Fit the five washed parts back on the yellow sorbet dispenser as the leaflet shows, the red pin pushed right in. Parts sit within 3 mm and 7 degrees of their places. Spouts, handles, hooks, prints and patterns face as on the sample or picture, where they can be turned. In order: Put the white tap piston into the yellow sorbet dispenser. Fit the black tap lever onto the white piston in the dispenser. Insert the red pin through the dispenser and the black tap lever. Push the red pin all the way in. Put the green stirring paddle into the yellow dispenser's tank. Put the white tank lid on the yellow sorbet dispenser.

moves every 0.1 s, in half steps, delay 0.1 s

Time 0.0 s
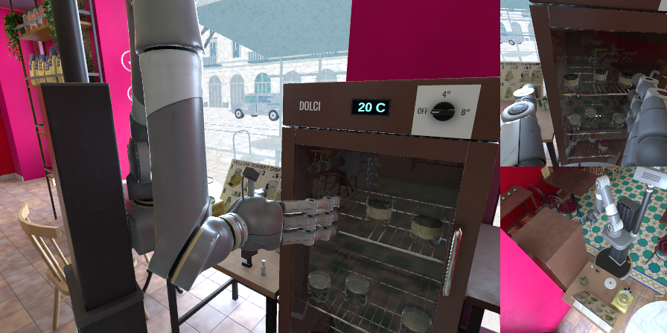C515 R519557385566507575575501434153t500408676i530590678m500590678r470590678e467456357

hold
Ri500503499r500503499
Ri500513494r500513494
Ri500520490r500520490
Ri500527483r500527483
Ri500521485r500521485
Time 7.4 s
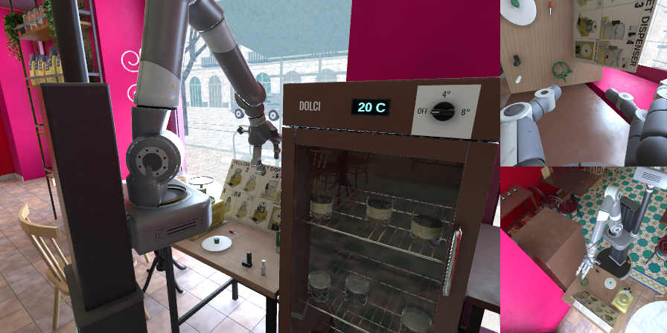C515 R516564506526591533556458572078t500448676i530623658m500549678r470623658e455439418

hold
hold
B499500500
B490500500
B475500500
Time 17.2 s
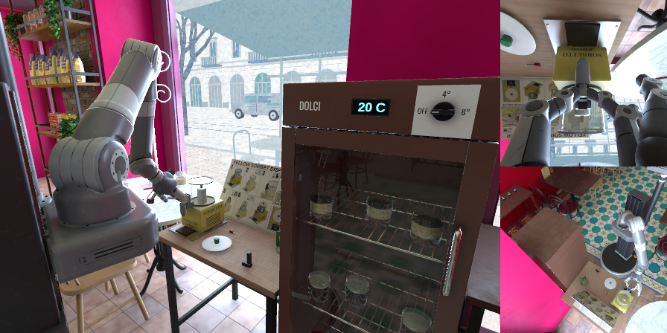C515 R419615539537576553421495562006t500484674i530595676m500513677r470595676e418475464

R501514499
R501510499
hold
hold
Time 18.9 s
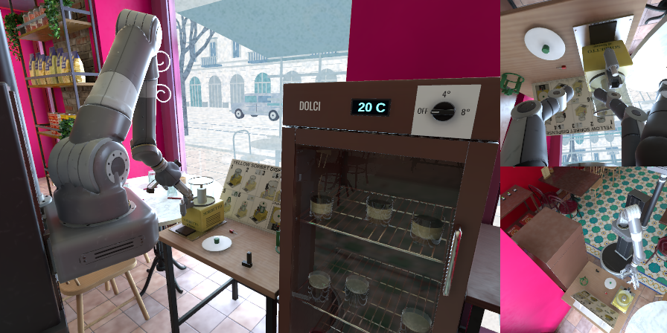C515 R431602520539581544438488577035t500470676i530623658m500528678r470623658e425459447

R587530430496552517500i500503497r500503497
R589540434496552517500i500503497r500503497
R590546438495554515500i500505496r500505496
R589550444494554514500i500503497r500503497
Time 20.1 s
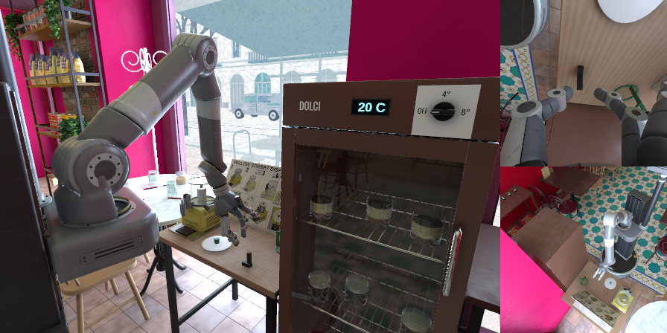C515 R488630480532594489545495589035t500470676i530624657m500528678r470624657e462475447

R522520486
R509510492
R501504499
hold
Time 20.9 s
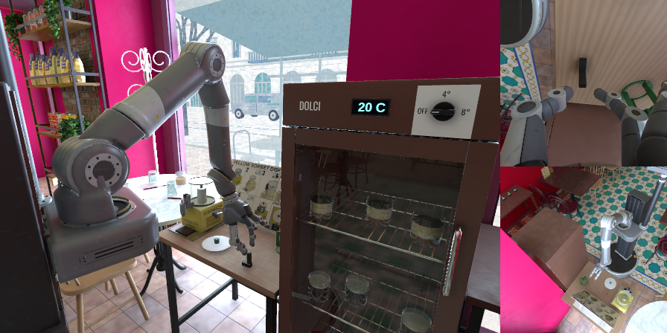C515 R494636476532594487548496588034t500471676i530624657m500527678r470625657e465479448

R503528500t500505500m500494500
R501520499t500505500m500494500
R501512499t500505500m500494500
Rt500505500m500494500
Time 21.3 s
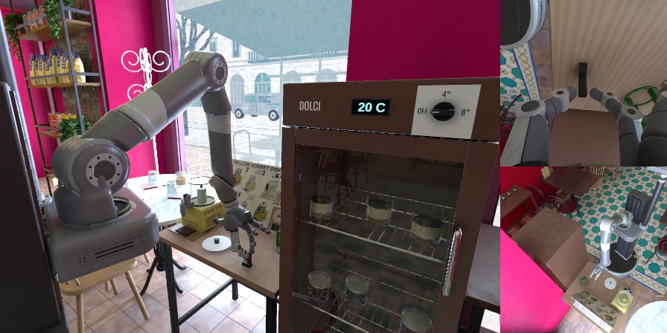C515 R494642476532594487548496588020t500477676i530624657m500520678r470625657e467484451

R500502500t500505500m500494500
Rt500501500m500498499
R500498500t500508497i500498501m500486494r500497503
R496490504t500516493i500495504m500474487r500493506
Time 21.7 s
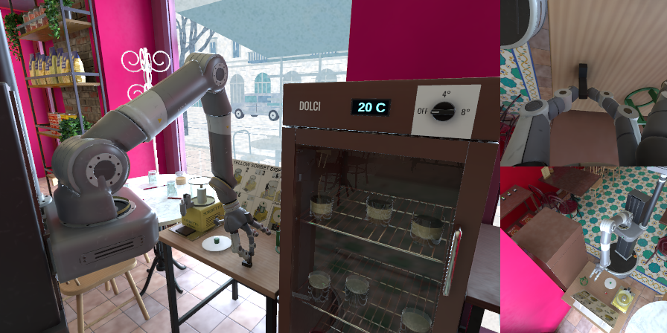C515 R494643476532594487548496588013t500480676i530624657m500516679r470625657e467484452

R488480511t500522490i500493506m500467482r500493506
R473464524503506500500t500521490i500492506r500492506
R460452539506514500500t500522490i500492506m500467483r500492506
R446440554508528500500i500492506r500492506
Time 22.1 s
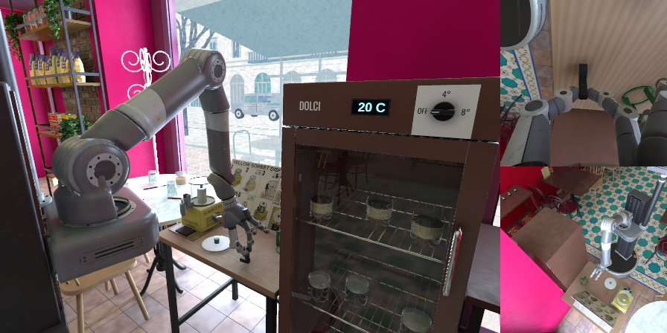C515 R492638478532594487549495587010t500482675i530617663m500514678r470617663e465481451

R437434565511540501500i500492505r500492505
R434430567511552501500i500492505r500492505e476474492
R433432569513560502500i500492505r500492505
R434432567513564502500i500492505r500492505
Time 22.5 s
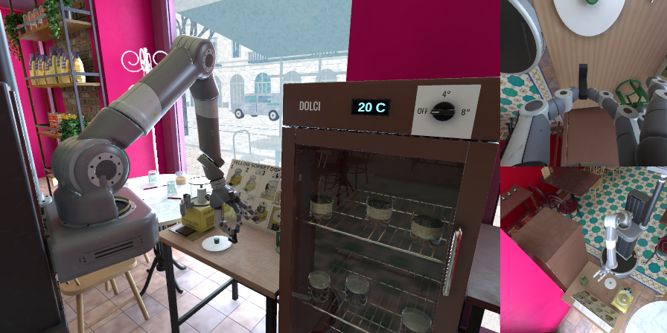C515 R478624491528595486572488569009t500482675i530607670m500514678r470607670e458474449

R434432567511564503500i500493504
R431434570508564503500
R431438570504566504500
R424446571500566506500
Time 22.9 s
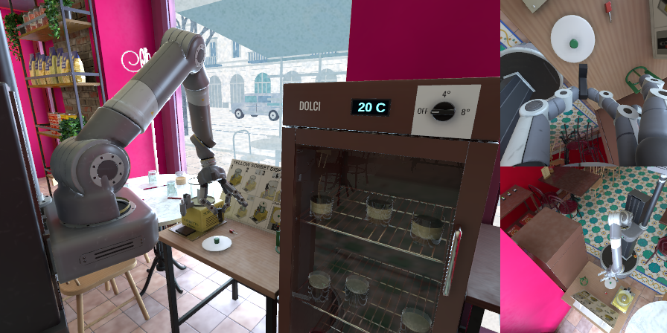C515 R463609506519597483596486525009t500482675i530599675m500514678r470600675e452471450

R421454571495566507500i500498501e481528539
R417462572491566508500e480542547
R417468572488564505500e472550552
R414474572487556504500
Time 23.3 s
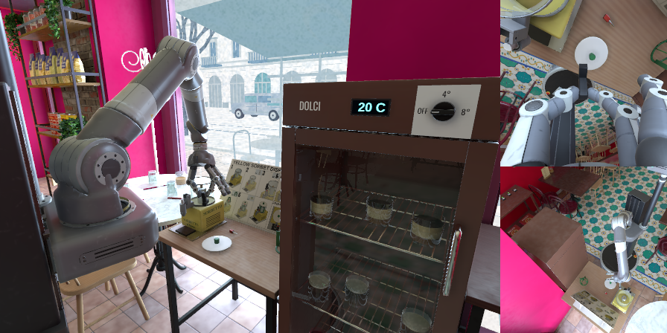C515 R445598522504597474596490475009t500482675i530597676m500514678r470599675e446476458

R414476569487548504500
R423484561490534504500
R436490549494518503500
R457498533497508500500
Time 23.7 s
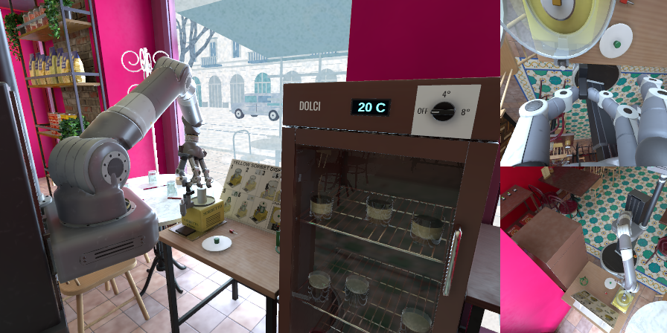C515 R427593537490594466581488443009t500482675i530597676m500514678r470599675e437488469

R475504520
R491506508
hold
R501500499501500501500
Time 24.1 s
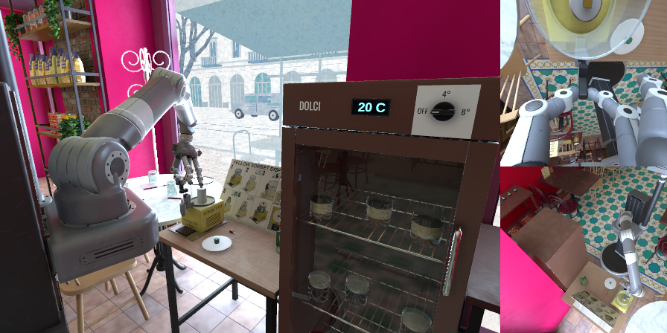C515 R420593542489593465579487440009t500482675i530597676m500514678r470599675e433494474

hold
R500500500
R496506501497500494500
R493512501496498490500
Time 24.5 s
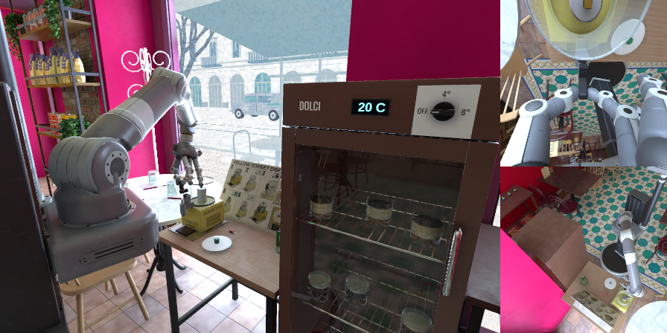C515 R420593542489593465579487440009t500482675i530597676m500514678r470599675e433494473

R494514503496498490500
R497512503497500494500
R500510500
R500506500503500503500
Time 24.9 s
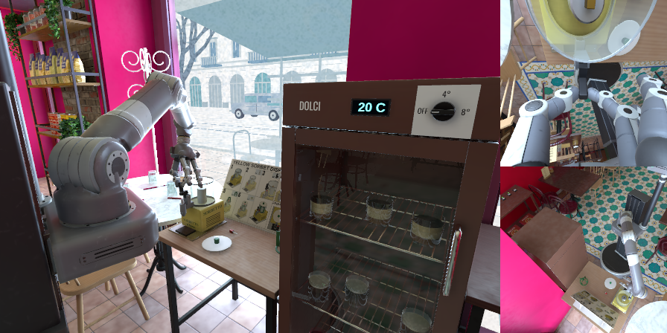C515 R419596542495593463578481441009t500482675i530597676m500514678r470599675e429497476

R506508495509500510500
R512512492512500516500
R512510495508500512500
R504510499504500504500
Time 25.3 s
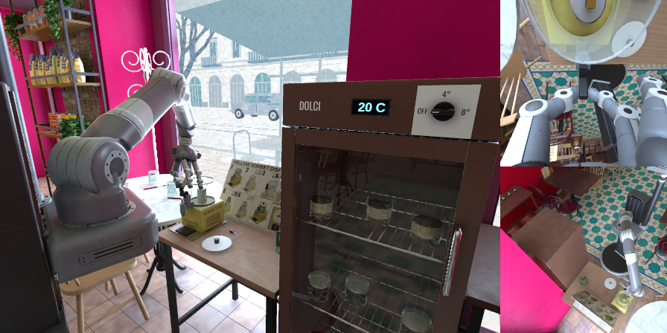C515 R419596541489594468579489440009t500482675i530597676m500515678r470599675e434493473

hold
hold
R503508497503500500500
R503512495507500499500e515486489
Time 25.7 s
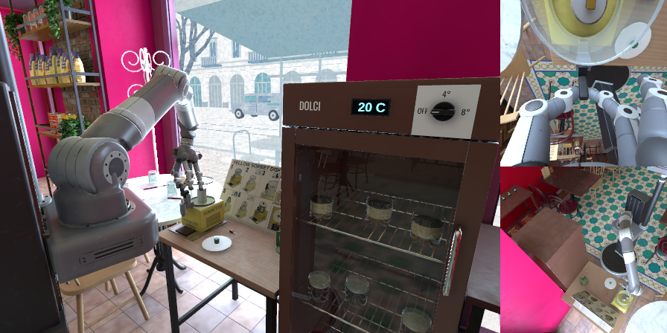C515 R420597541487594470580492440009t500483675i530597676m500515678r470599675e435492472

R502516496
R503520500
hold
hold
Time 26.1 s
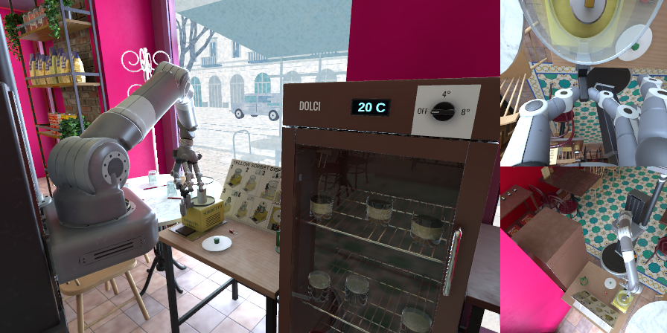C515 R420599541487595473580493440009t500483674i530597676m500515678r470599675e437491471

Rt500519491m500465481
R501504499
hold
R501498499
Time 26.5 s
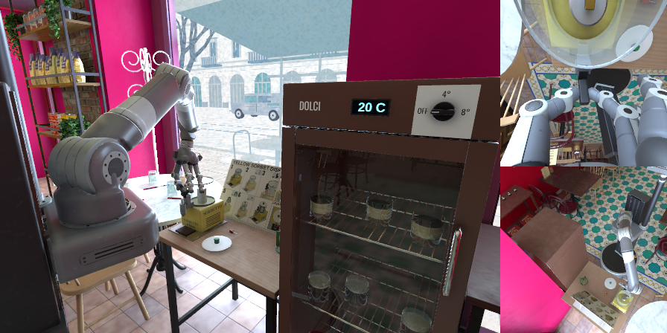C515 R420600541487595473580493440009t500483674i530597676m500515678r470599675e437491471

R501490499
R501482501
R500478500
R500480500
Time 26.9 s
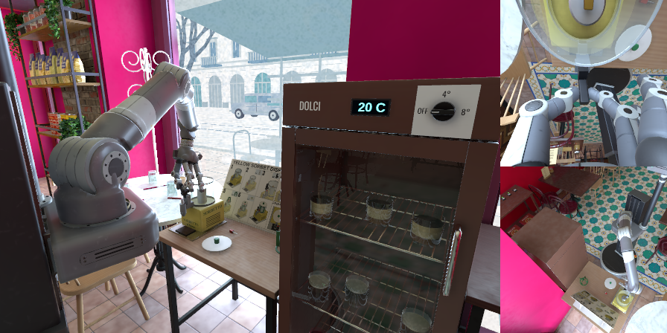C515 R420598541487595472579493440009t500483674i530597676m500515678r470599675e437490471

R500484500
hold
hold
R499500499
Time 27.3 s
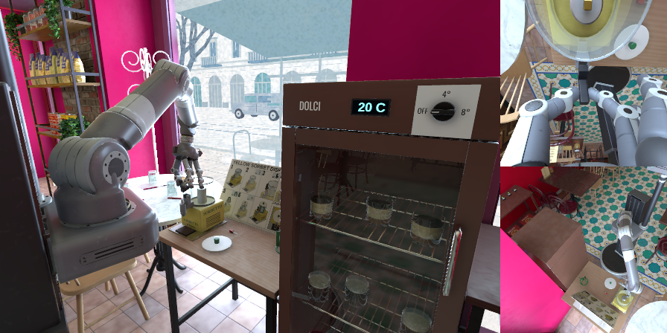C515 R420594541487595473579493440009t500483674i530597676m500515678r470599675e437488470

hold
hold
hold
R494506505491496487500
R488512508483494475500
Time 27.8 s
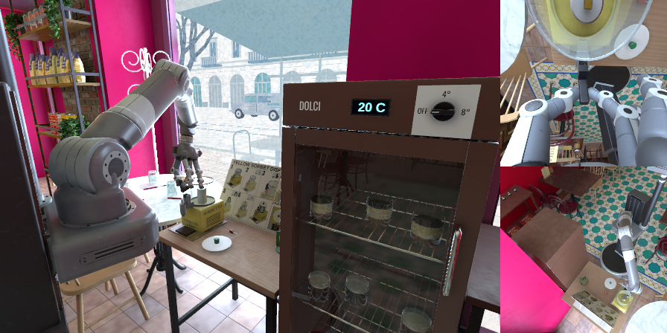C515 R420594541488595472580492440009t500483674i530597676m500515678r470599675e437488470

R484516506485496481500
R494514503492498491500
R504508499499500499500
R501506499503500503500
